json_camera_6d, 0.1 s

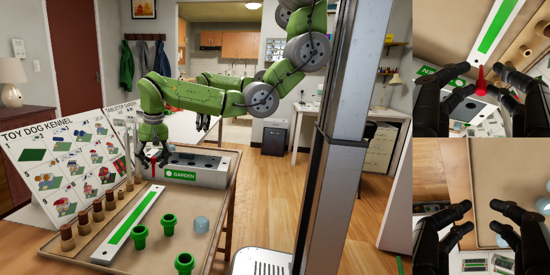R -16 -47 1283, -4 96 29, -25 27 -93, 24, tips 18 -20 146, 18 20 147, -18 20 147, -18 -20 146. L -177 81 800, -10 88 46, -96 3 -27, 30, tips 18 23 147, 18 -23 147, -18 -15 145, -18 15 144. Base. Camera 453, 3 -96 -29
{"right": {"position": [-0.016, -0.047, 1.283], "rotation": [0.967, 0.111, -0.231, -0.253, 0.273, -0.928], "gripper": 0.024, "thumb": [0.018, -0.020, 0.146], "index": [0.018, 0.020, 0.147], "middle": [-0.018, 0.020, 0.147], "ring": [-0.018, -0.020, 0.146]}, "left": {"position": [-0.177, 0.081, 0.800], "rotation": [0.251, 0.466, -0.848, -0.963, 0.034, -0.267], "gripper": 0.030, "thumb": [0.018, 0.023, 0.147], "index": [0.018, -0.023, 0.147], "middle": [-0.018, -0.015, 0.145], "ring": [-0.018, 0.015, 0.144]}, "base": [0.000, 0.000, 0.000]}

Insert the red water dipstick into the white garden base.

{"right": {"position": [-0.017, -0.047, 1.284], "rotation": [0.967, 0.110, -0.231, -0.253, 0.273, -0.928], "gripper": 0.024, "thumb": [0.018, -0.019, 0.147], "index": [0.018, 0.019, 0.147], "middle": [-0.018, 0.020, 0.147], "ring": [-0.018, -0.019, 0.146]}, "left": {"position": [-0.134, 0.064, 0.830], "rotation": [0.236, 0.469, -0.851, -0.968, 0.037, -0.248], "gripper": 0.031, "thumb": [0.018, 0.023, 0.147], "index": [0.018, -0.023, 0.147], "middle": [-0.018, 0.003, 0.137], "ring": [-0.018, -0.003, 0.137]}, "base": [0.000, 0.000, 0.000]}
